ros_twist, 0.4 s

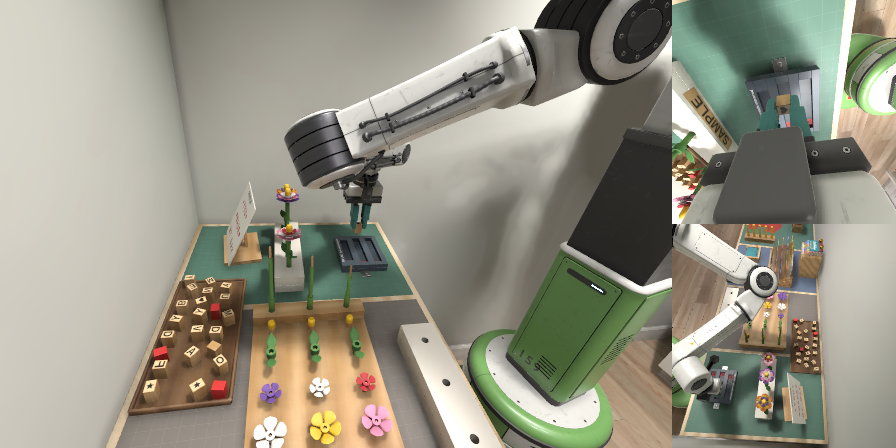R 430 -366 83, 0 0 -100, -98 20 0, 19. Base. Camera 798 305 508, -35 -79 -49, -93 36 8

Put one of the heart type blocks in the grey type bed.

twist: {linear: {x: -0.001, y: -0.004, z: -0.052}, angular: {x: 0.00, y: 0.00, z: 0.00}}
gripper: {position: 0.013}
cmd_vel: {linear: {x: 0.000, y: 0.000}, angular: {z: 0.000}}
